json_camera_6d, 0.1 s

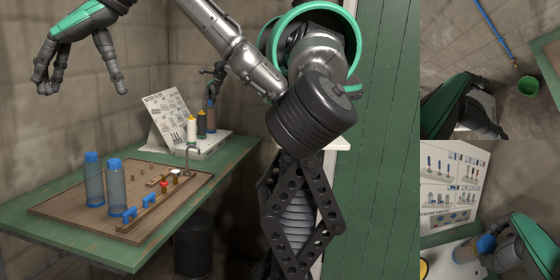R 9 -209 1747, 0 95 30, -36 -28 89, 36, tips 15 22 124, 24 72 126, 7 73 126, -10 40 65, -22 39 59. L -203 -87 534, -1 95 30, 100 3 -7, 96, tips 15 12 123, 21 -106 124, 4 -106 125, -13 -107 122, -28 -104 102. Base. Camera 542, 1 -95 -30
{"right": {"position": [0.009, -0.209, 1.747], "rotation": [-0.933, 0.105, -0.344, -0.360, -0.281, 0.890], "gripper": 0.036, "thumb": [0.015, 0.022, 0.124], "index": [0.024, 0.072, 0.126], "middle": [0.007, 0.073, 0.126], "ring": [-0.010, 0.040, 0.065], "little": [-0.022, 0.039, 0.059]}, "left": {"position": [-0.203, -0.087, 0.534], "rotation": [0.078, -0.300, 0.951, 0.997, 0.034, -0.071], "gripper": 0.096, "thumb": [0.015, 0.012, 0.123], "index": [0.021, -0.106, 0.124], "middle": [0.004, -0.106, 0.125], "ring": [-0.013, -0.107, 0.122], "little": [-0.028, -0.104, 0.102]}, "base": [0.000, 0.000, 0.000]}

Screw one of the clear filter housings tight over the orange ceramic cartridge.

{"right": {"position": [0.008, -0.210, 1.748], "rotation": [-0.813, 0.165, -0.559, -0.582, -0.255, 0.772], "gripper": 0.020, "thumb": [0.015, 0.026, 0.124], "index": [0.024, 0.070, 0.126], "middle": [0.007, 0.072, 0.126], "ring": [-0.010, 0.040, 0.066], "little": [-0.021, 0.039, 0.059]}, "left": {"position": [-0.204, -0.087, 0.534], "rotation": [0.078, -0.299, 0.951, 0.997, 0.034, -0.071], "gripper": 0.096, "thumb": [0.015, 0.012, 0.123], "index": [0.021, -0.106, 0.124], "middle": [0.004, -0.106, 0.125], "ring": [-0.013, -0.107, 0.122], "little": [-0.028, -0.104, 0.102]}, "base": [0.000, 0.000, 0.000]}
